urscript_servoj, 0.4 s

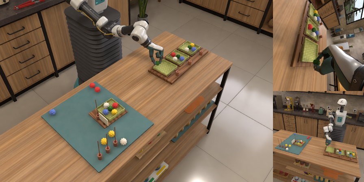R joints 60 -11 67 13 -82 -64, 716 -80 96, 38 -18 -91, 42 91 -1, 8, tips 15 29 124, 16 61 125, 7 45 65, -10 41 58, -21 41 52. Torso joints 256. Base. Camera 1503 -1061 1095, -50 50 -71, 71 70 0
servoj([1.0424, -0.1979, 1.1699, 0.2250, -1.4326, -1.1230])
rq_move(232)
set_thumb([0.015, 0.029, 0.124])
set_index([0.016, 0.061, 0.125])
set_middle([0.007, 0.045, 0.065])
set_ring([-0.010, 0.041, 0.058])
set_little([-0.021, 0.041, 0.052])
set_torso([0.256])
set_base([0.000, 0.000, 0.0000])

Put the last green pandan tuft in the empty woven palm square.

servoj([1.1303, -0.2466, 0.8923, 0.2928, -1.2779, -1.2563])
rq_move(255)
set_thumb([0.016, 0.037, 0.123])
set_index([0.017, 0.055, 0.123])
set_ring([-0.010, 0.042, 0.057])
set_little([-0.021, 0.040, 0.053])
set_base([0.000, 0.000, 0.0001])
